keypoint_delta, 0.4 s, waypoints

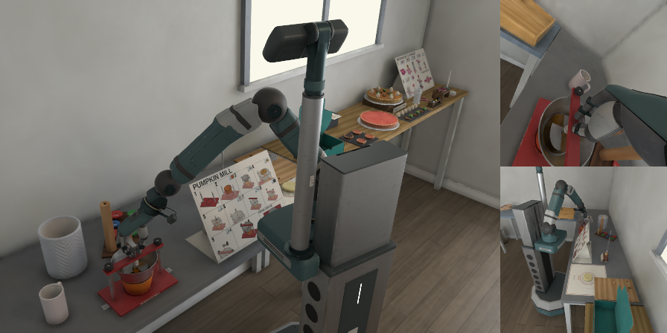R -321 887 1077, -2 100 4, -94 0 -33, 8, tips 16 35 124, 24 58 125, 7 59 126. Base. Camera 1039, 1 48 87, 100 -2 0

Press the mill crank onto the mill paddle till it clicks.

R501503500504500502495500499t499499500i500500500m500499499 B500500500
